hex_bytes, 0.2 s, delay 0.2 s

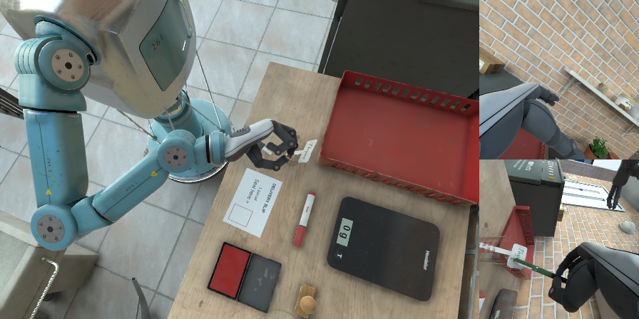R 61 513 180, 78 48 -40, 61 -45 65, 0, tips 18 35 107, 19 54 108, 7 45 63. L 73 267 436, 1 15 -99, -100 5 0, 96, tips 15 12 123, 21 -106 124, 4 -106 125. Camera 679, -8 94 33, 100 9 0

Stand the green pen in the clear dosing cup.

8707CD8667F47DF898FFF800800800800800800800800800800800800800800800000800800800800800800800800800
